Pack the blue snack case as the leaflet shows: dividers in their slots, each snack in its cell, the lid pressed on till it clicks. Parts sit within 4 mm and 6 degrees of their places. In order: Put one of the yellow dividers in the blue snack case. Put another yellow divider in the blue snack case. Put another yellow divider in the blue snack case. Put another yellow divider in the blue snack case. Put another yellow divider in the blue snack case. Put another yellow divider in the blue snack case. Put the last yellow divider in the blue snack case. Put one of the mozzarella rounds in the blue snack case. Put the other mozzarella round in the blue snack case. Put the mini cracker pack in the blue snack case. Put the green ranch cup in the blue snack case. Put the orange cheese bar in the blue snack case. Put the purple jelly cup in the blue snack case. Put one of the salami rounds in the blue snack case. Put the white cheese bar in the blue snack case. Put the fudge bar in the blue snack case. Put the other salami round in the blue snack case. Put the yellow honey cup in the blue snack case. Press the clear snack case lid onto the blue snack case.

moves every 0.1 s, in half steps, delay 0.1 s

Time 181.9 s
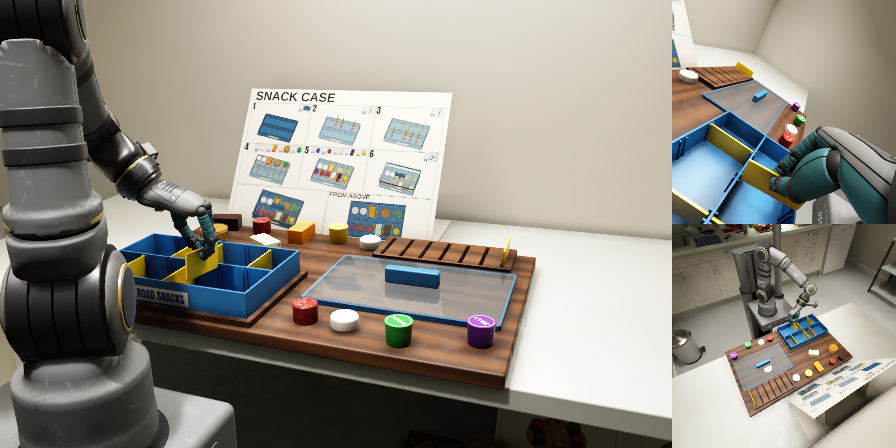C518 R454575464519597517590490457000t511533604i515543605m503544605e436495398

R503510500504500499500
R501508499
hold
R500502500
hold
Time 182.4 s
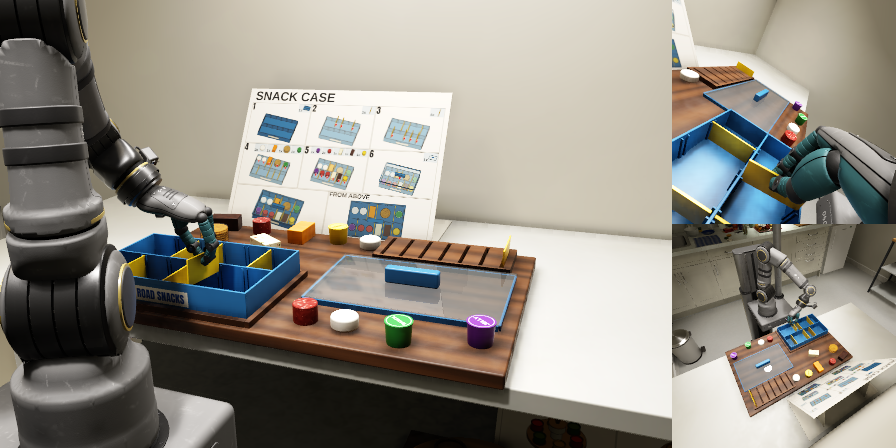C518 R454576464520596519590490457000t511533604i515543605m503544605e436495398

hold
hold
R501510499507502499500
R500522494514504498500
R500528494514502498500
R500528494511502497500
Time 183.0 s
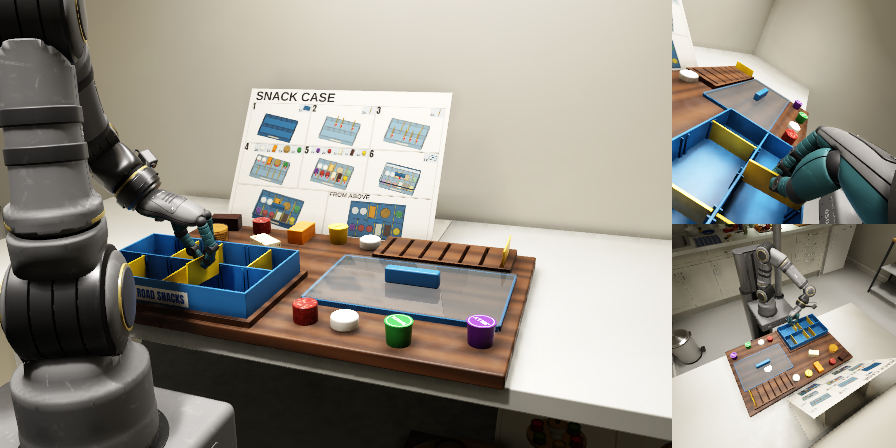C518 R454579463521595523589491455000t511533604i515543605m503544605e436495398

R501526499506500497500
R501524499
R501520501
R503516500t503515494
hold
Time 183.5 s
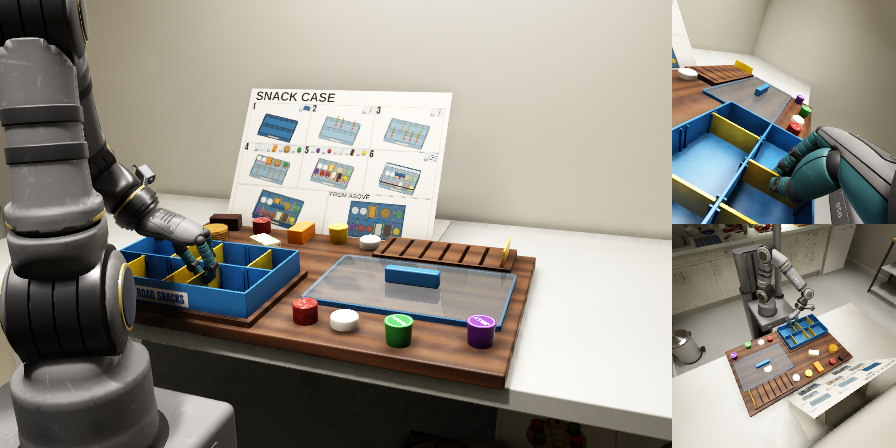C518 R454583463523594526589491455000t511533604i515543605m503544605e436496400

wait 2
Rt502511496i501491497
R501500501t501504499i501497499m500499500
Rt500499500i500501500m500501500
R501500501t500499500
Rt500498500i499502500m500502500
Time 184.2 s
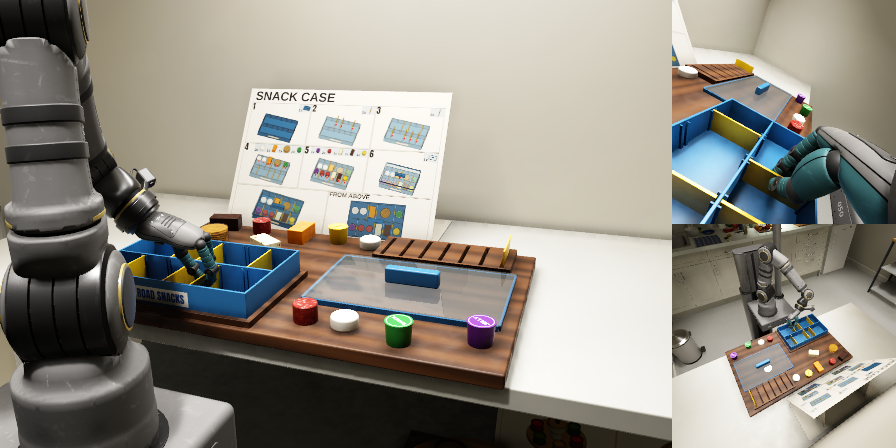C518 R454584463523594526589491455000t511532604i516544606m503545605e436496401

Rt500498500i499502500m500503500
Rt500495500i499507500m500506500
Rt501495500i501507500
Rt501497500i502506500
R503484500m500502500
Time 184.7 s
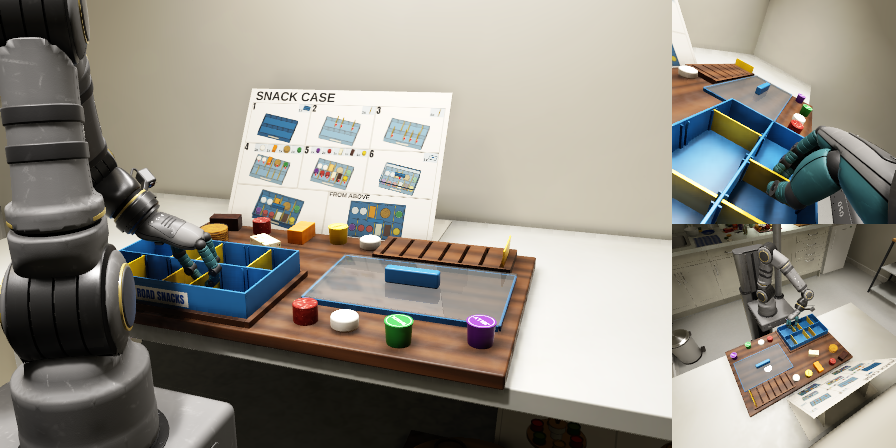C518 R454584463523594526589491455012t512527604i516551605m503551605e436496401

R507456502t501500500i502501500
R528436506501500501500
R560436514501498501500
R593452522
R617472527501496501500
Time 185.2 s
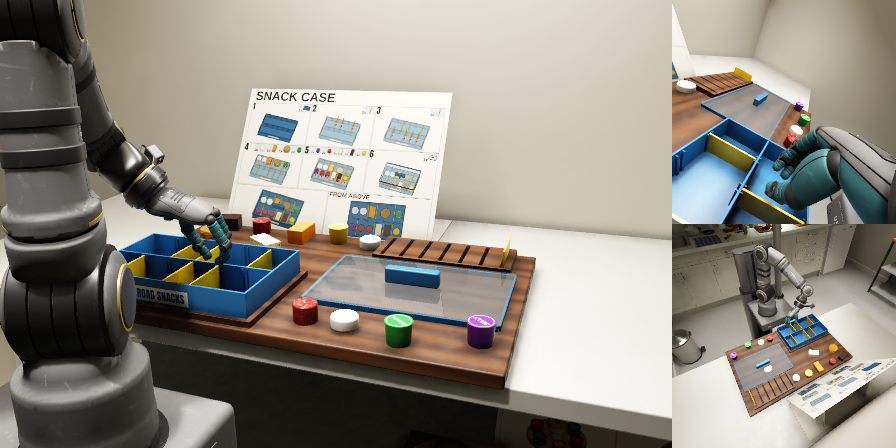C518 R461574465522594527589492455013t512526604i518552605m503552605e437495394

R628488530
R632496532501496501500
R634498531501496501500
R634500531501496501500
R635500532503496503500
